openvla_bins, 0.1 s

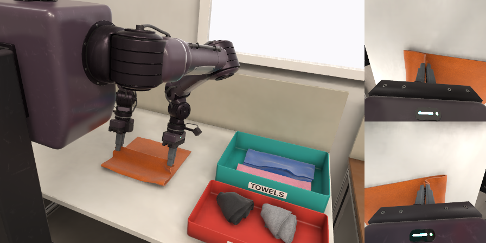R -44 157 1093, -16 97 18, -36 11 -92, 3. L -260 108 1171, -16 97 18, 37 -11 92, 3. Base. Camera 1498, 5 -90 -44

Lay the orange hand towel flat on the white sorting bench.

128 132 132 129 128 127 0 128 132 132 130 128 128 0 128 128 128
